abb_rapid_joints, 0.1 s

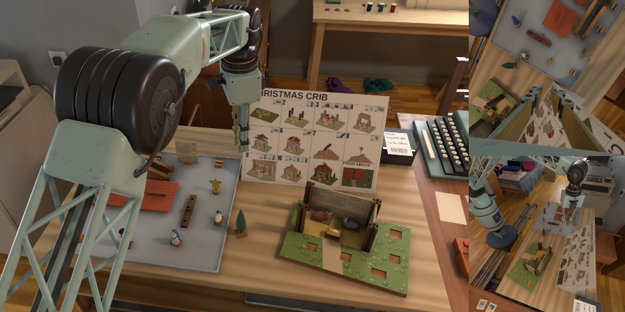R joints 9 50 57 -1 73 59, 1005 -157 196, -1 -1 -100, 93 38 -1, 24. Torso joints 17. Base. Camera 185 -286 888, 73 13 -67, 16 -99 -2
MoveAbsJ [8.9,49.9,57.1,-0.8,73.3,59.1], vmax, fine, tool0;
g_MoveTo 24.0;
Set_torso [17.0];
Set_base [0.0,0.0,0.0];

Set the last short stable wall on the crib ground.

MoveAbsJ [6.0,51.7,53.9,0.3,74.4,70.7], vmax, fine, tool0;
Set_base [0.0,-0.1,0.0];
